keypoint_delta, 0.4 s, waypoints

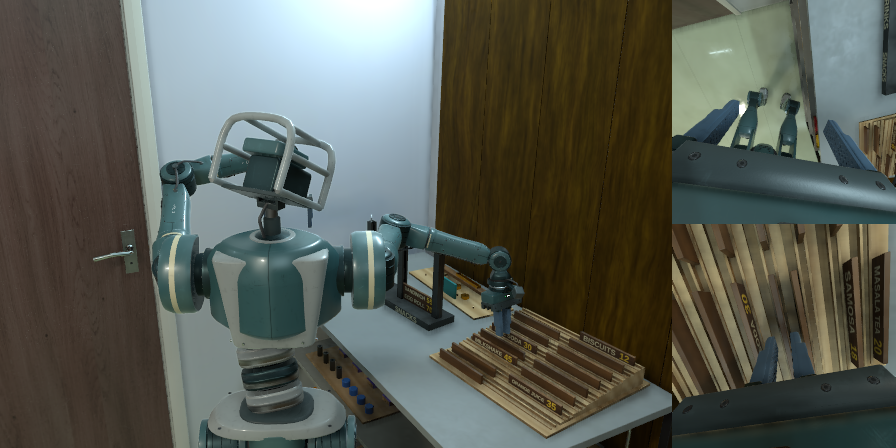R 461 830 1501, 9 98 -15, -85 -1 -52, 18. L -143 549 1635, 0 100 0, 100 0 2, 110. Base. Camera 918, 0 32 95, 100 1 0

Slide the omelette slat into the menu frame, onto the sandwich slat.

R500527501500500499500500500 L500500500 B500500500
